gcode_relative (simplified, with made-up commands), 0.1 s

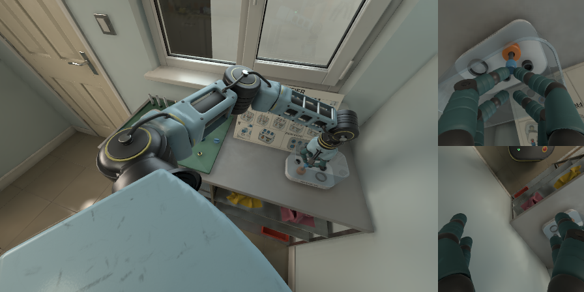R 431 -199 347, 0 0 -100, 0 100 0, 112, tips 19 -66 131, 19 66 131, -19 66 131, -19 -66 131. L 588 101 116, 20 2 -98, -11 99 0, 4, tips 19 11 131, 19 -10 131, -19 -10 131, -19 11 131. Base. Head 54 52. Camera 98 60 617, 36 50 -79, 81 -59 0

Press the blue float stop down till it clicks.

T2 G91 G1 X0.4 Y0.1 Z-2.5 A0.0 B0.0 C0.0 S5.0
